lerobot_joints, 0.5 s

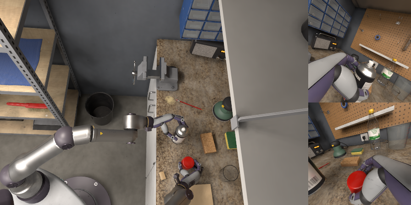R joints 22 25 92 77 10 -43, 623 -389 954, 54 54 -65, 72 -70 1, 65, tips 17 10 137, 26 91 138, 5 92 138, -15 86 134. L joints -36 58 67 -30 -9 77, 680 -257 1086, 11 -90 -43, -98 -3 -19, 60, tips 16 -14 137, 26 -92 138, 5 -89 138, -15 -83 134. Camera 237 -304 2274, 37 19 -91, 64 -76 10
{"right_j1.pos": 21.7, "right_j2.pos": 25.2, "right_j3.pos": 92.1, "right_j4.pos": 77.1, "right_j5.pos": 9.6, "right_j6.pos": -43.3, "right_grip.pos": 62, "right_thumb_x.pos": 17.2, "right_thumb_y.pos": 10.0, "right_thumb_z.pos": 137.0, "right_index_x.pos": 26.1, "right_index_y.pos": 90.9, "right_index_z.pos": 137.9, "right_middle_x.pos": 5.5, "right_middle_y.pos": 92.1, "right_middle_z.pos": 138.0, "right_ring_x.pos": -14.9, "right_ring_y.pos": 85.7, "right_ring_z.pos": 133.7, "left_j1.pos": -35.6, "left_j2.pos": 58.2, "left_j3.pos": 66.7, "left_j4.pos": -30.1, "left_j5.pos": -9.1, "left_j6.pos": 77.2, "left_grip.pos": 57, "left_thumb_x.pos": 16.2, "left_thumb_y.pos": -14.0, "left_thumb_z.pos": 136.8, "left_index_x.pos": 26.2, "left_index_y.pos": -91.7, "left_index_z.pos": 138.2, "left_middle_x.pos": 5.5, "left_middle_y.pos": -88.9, "left_middle_z.pos": 138.0, "left_ring_x.pos": -14.7, "left_ring_y.pos": -83.3, "left_ring_z.pos": 133.5}

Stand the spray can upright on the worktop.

{"right_j1.pos": 22.7, "right_j2.pos": 21.2, "right_j3.pos": 94.0, "right_j4.pos": 71.1, "right_j5.pos": 10.9, "right_j6.pos": -37.1, "right_grip.pos": 95, "right_thumb_x.pos": 16.1, "right_thumb_y.pos": -7.6, "right_thumb_z.pos": 137.4, "right_index_x.pos": 27.9, "right_index_y.pos": 109.4, "right_index_z.pos": 138.5, "right_middle_x.pos": 5.5, "right_middle_y.pos": 110.2, "right_middle_z.pos": 138.2, "right_ring_x.pos": -17.4, "right_ring_y.pos": 110.7, "right_ring_z.pos": 133.9, "left_j1.pos": -35.8, "left_j2.pos": 58.1, "left_j3.pos": 68.2, "left_j4.pos": -25.4, "left_j5.pos": -10.2, "left_j6.pos": 72.5, "left_grip.pos": 42, "left_thumb_x.pos": 21.3, "left_thumb_y.pos": -54.1, "left_thumb_z.pos": 126.8, "left_index_x.pos": 24.3, "left_index_y.pos": -65.9, "left_index_z.pos": 134.0, "left_middle_x.pos": 5.5, "left_middle_y.pos": -74.9, "left_middle_z.pos": 134.2, "left_ring_x.pos": -14.7, "left_ring_y.pos": -80.8, "left_ring_z.pos": 133.0}
